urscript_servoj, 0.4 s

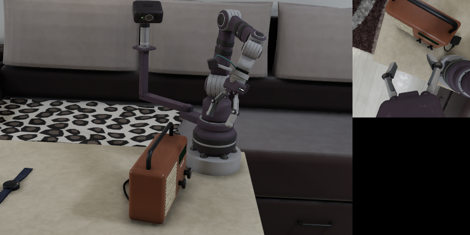R joints -27 -8 45 118 41 58 -133, 151 144 228, 43 -10 -90, -21 -98 1, 70. Camera 1065 926 667, -65 -67 -35, -73 68 4
servoj([-0.4704, -0.1386, 0.7933, 2.0680, 0.7196, 1.0170, -2.3167])
rq_move(61)

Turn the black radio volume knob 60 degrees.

servoj([-0.7648, 0.5294, 0.7203, 1.7899, 1.3511, 0.8353, -2.3019])
rq_move(140)
